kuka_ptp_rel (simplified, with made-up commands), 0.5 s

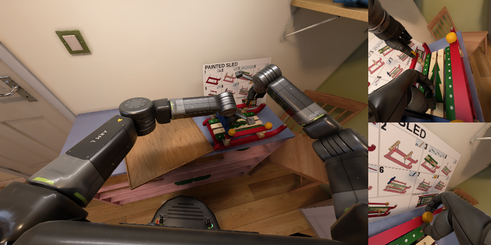R joints 67 40 -56 81 36 -85 61, 617 -322 135, -1 0 -100, 86 -51 -1, 31, tips 15 23 124, 25 67 125, 7 70 126, -9 40 58, -22 41 53. L joints 79 -8 -90 66 54 -56 40, 497 -211 79, 0 0 -100, -73 68 0, 16, tips 15 -32 124, 24 -63 125, 6 -63 125, -10 -40 66, -21 -39 60. Torso joints 295. Base. Head 3 49. Camera 87 3 581, 63 4 -77, 5 -100 0

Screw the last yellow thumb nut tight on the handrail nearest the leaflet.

R: PTP_REL {A1 0.96, A2 4.83, A3 1.83, A4 -10.39, A5 36.22, A6 17.72, A7 -65.69}
R: GRIP(32.6)
R: SET_index({index_x -0.2, index_y 0.0, index_z 0.4})
R: SET_middle({middle_x 0.0, middle_y -2.0, middle_z 0.0})
R: SET_ring({ring_x 0.1, ring_y 0.1, ring_z 5.1})
R: SET_little({little_x 0.3, little_y -0.5, little_z 4.3})
L: PTP_REL {A1 0.01, A2 0.12, A3 0.03, A4 0.15, A5 -0.01, A6 -0.01, A7 0.03}
L: GRIP(24.2)
L: SET_middle({middle_x 1.1, middle_y 0.8, middle_z -0.1})
